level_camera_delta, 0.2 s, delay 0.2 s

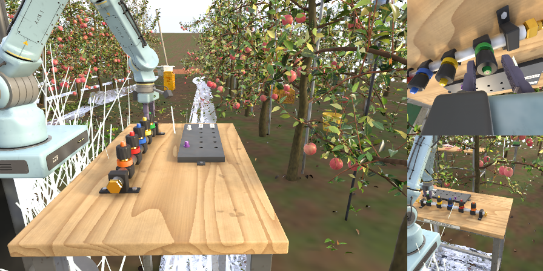R -205 213 912, 0 100 0, 19 0 98, 43. Camera 1155, 0 30 95, 100 0 0

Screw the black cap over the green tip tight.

R500500500500500500482
